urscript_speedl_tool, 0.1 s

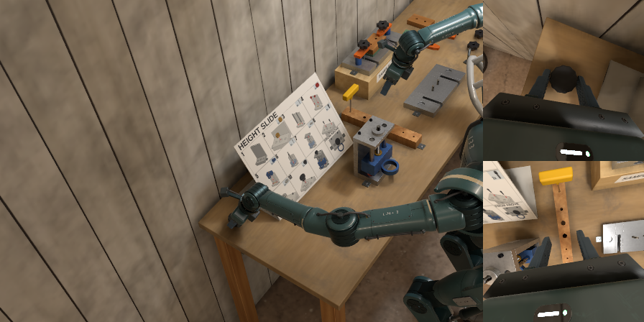R 300 1321 1537, -27 94 19, 56 -1 83, 50. L -244 1504 1181, -44 85 29, 54 0 84, 50. Base. Camera 1531, -11 72 69, 99 15 0

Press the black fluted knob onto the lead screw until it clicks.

speedl(in_tool([0.000, 0.000, 0.000, 0.00, 0.00, 0.00]), a=5) # right
rq_move(139) # right
speedl(in_tool([0.000, 0.000, 0.000, 0.00, 0.00, 0.00]), a=5) # left
rq_move(231) # left
set_base([0.000, 0.000, 0.00])
